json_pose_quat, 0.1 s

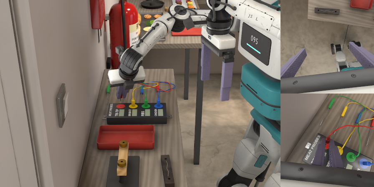R 591 -189 91, 3 -59 -81, -100 -5 0, 11. L 402 240 302, 0 0 -100, 0 -100 0, 128. Base. Camera 897 1291 865, -22 -86 -46, -97 26 -2
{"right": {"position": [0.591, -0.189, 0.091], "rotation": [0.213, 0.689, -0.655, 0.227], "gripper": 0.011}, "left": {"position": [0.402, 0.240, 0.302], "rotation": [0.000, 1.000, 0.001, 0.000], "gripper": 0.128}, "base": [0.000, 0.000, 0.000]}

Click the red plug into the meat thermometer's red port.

{"right": {"position": [0.593, -0.188, 0.079], "rotation": [0.232, 0.686, -0.643, 0.250], "gripper": 0.000}, "left": {"position": [0.401, 0.240, 0.302], "rotation": [0.001, 1.000, 0.001, 0.000]}}
